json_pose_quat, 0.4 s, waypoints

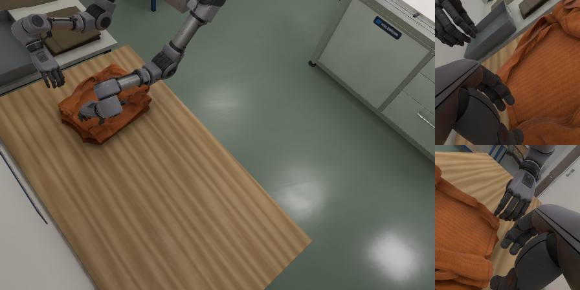R 564 -122 202, 5 16 -99, 10 98 17, 40, tips 15 19 124, 23 74 125, 5 74 126, -13 75 122, -34 75 109. L 557 98 135, 7 -6 -100, -5 100 -6, 36, tips 15 -21 124, 23 -72 126, 5 -72 125, -13 -73 122, -34 -74 109. Base. Camera 1012 896 1362, -50 -24 -84, -63 76 16
{"right": {"position": [0.564, -0.122, 0.202], "rotation": [0.019, 0.051, 0.995, 0.083], "gripper": 0.040, "thumb": [0.015, 0.019, 0.124], "index": [0.023, 0.074, 0.125], "middle": [0.005, 0.074, 0.126], "ring": [-0.013, 0.075, 0.122], "little": [-0.034, 0.075, 0.109]}, "left": {"position": [0.557, 0.098, 0.135], "rotation": [0.032, -0.024, 0.999, -0.031], "gripper": 0.036, "thumb": [0.015, -0.021, 0.124], "index": [0.023, -0.072, 0.126], "middle": [0.005, -0.072, 0.125], "ring": [-0.013, -0.073, 0.122], "little": [-0.034, -0.074, 0.109]}, "base": [0.000, 0.000, 0.000]}

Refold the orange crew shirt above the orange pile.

{"right": {"index": [0.023, 0.075, 0.125], "middle": [0.005, 0.074, 0.125], "ring": [-0.014, 0.075, 0.122]}, "left": {"position": [0.555, 0.094, 0.084], "rotation": [0.037, -0.020, 0.999, -0.023], "gripper": 0.035, "thumb": [0.015, -0.022, 0.124], "index": [0.023, -0.072, 0.125], "ring": [-0.013, -0.072, 0.122]}}
